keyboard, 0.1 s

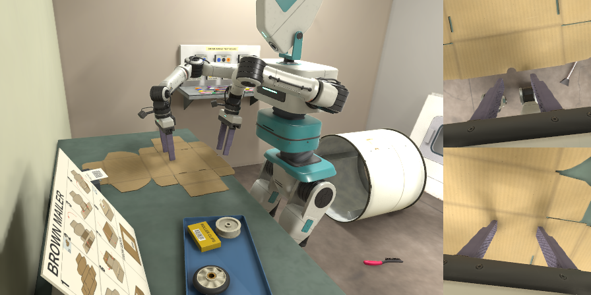R -203 539 1264, 11 99 5, -42 0 91, 84. L 25 532 1311, -18 98 -8, -41 0 91, 57. Base. Camera 554, 1 37 93, 100 -4 0

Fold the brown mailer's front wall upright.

L> a1 f7
